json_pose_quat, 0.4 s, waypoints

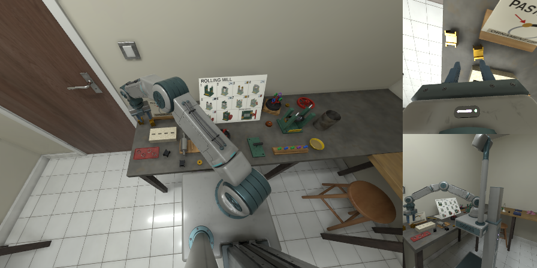R 556 458 892, 1 1 -100, 32 -95 -1, 46. Base. Camera -8 145 1565, 53 -4 -85, -8 -100 0
{"arm": {"position": [0.556, 0.458, 0.892], "rotation": [0.005, -0.987, -0.163, -0.005], "gripper": 0.046}, "base": [0.000, 0.000, 0.000]}

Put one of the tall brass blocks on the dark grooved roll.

{"arm": {"position": [0.577, 0.436, 0.880], "rotation": [0.005, -0.984, -0.180, -0.005]}}
